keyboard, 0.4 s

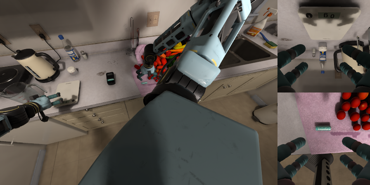R 53 504 452, -3 98 17, 98 0 18, 60, tips 19 -38 120, 19 38 120, -19 38 120, -19 -38 120. L -507 482 270, -19 64 74, -97 0 -24, 60, tips 19 38 120, 19 -38 120, -19 -37 120, -19 38 120. Camera 616, 0 84 54, 100 0 0

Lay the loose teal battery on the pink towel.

esc
